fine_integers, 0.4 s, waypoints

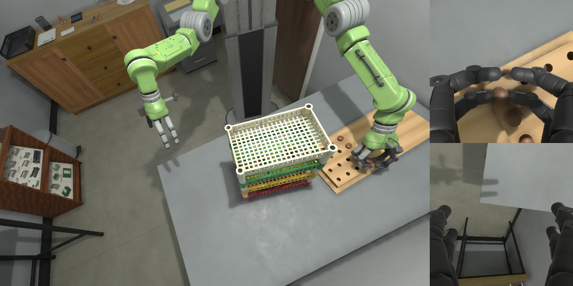R 469 -454 232, 25 -16 -96, 85 51 13, 126, tips 18 -74 147, 18 74 147, -18 74 147, -18 -74 147. L 685 268 49, 46 -7 -88, -16 -99 0, 9, tips 18 17 127, 18 -8 126, -18 -16 129, -18 16 129. Base. Camera 903 -206 807, -51 -9 -86, 13 97 -18
46907,-45418,23206,14172,24657,-227,12610,1842,-7385,14667,1842,7368,14672,-1842,7369,14672,-1842,-7367,14672,68491,26795,4881,30031,-2426,7499,913,1842,1728,12737,1842,-785,12571,-1842,-1644,12948,-1842,1636,12945,0,0,0

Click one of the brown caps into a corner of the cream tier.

46839,-45433,23227,14167,24650,-229,12610,1842,-7381,14668,1842,7362,14675,-1842,7362,14675,-1842,-7362,14674,65524,20745,18949,29746,-3378,7470,933,1842,1735,12736,1842,-806,12582,-1842,-720,12483,-1842,657,12474,-1,-12,2
